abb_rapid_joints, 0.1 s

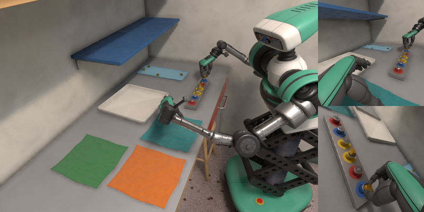R joints -15 41 53 132 73 -86 -15, 375 -415 65, 2 0 -100, 96 29 2, 6, tips 15 32 124, 16 61 125, 7 45 62, -10 43 56, -22 42 51. L joints 65 17 -23 68 96 -88 -27, 581 34 115, -40 -54 -74, -45 82 -35, 96, tips 15 12 123, 21 -106 124, 4 -106 125, -12 -107 122, -28 -104 102. Torso joints 151. Base. Camera 606 964 760, 5 -83 -56, -100 -3 -5
T_ROB_R: MoveAbsJ [-15.4,40.5,52.6,131.8,72.8,-86.3,-15.2], vmax, fine, tool0;
T_ROB_R: g_MoveTo 5.6;
T_ROB_R: Set_thumb [15.2,32.4,124.0];
T_ROB_R: Set_index [15.8,60.9,125.1];
T_ROB_R: Set_middle [6.7,44.9,62.2];
T_ROB_R: Set_ring [-9.8,42.8,55.5];
T_ROB_R: Set_little [-21.8,41.9,50.5];
T_ROB_L: MoveAbsJ [64.9,17.0,-23.4,68.2,95.6,-87.6,-27.3], vmax, fine, tool0;
T_ROB_L: g_MoveTo 96.0;
T_ROB_L: Set_thumb [15.1,12.1,123.1];
T_ROB_L: Set_index [21.1,-105.7,124.2];
T_ROB_L: Set_middle [4.0,-106.2,125.3];
T_ROB_L: Set_ring [-12.5,-106.9,121.5];
T_ROB_L: Set_little [-28.1,-104.4,102.2];
Set_torso [151.2];
Set_base [0.0,0.0,0.0];

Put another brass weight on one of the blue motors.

T_ROB_R: MoveAbsJ [-15.5,40.3,52.7,131.9,72.8,-86.3,-15.3], vmax, fine, tool0;
T_ROB_R: g_MoveTo 0.0;
T_ROB_R: Set_thumb [16.0,42.4,121.0];
T_ROB_R: Set_index [17.3,50.6,121.7];
T_ROB_R: Set_ring [-9.9,43.0,55.2];
T_ROB_R: Set_little [-21.3,41.4,51.0];
Set_base [0.0,0.1,0.0];
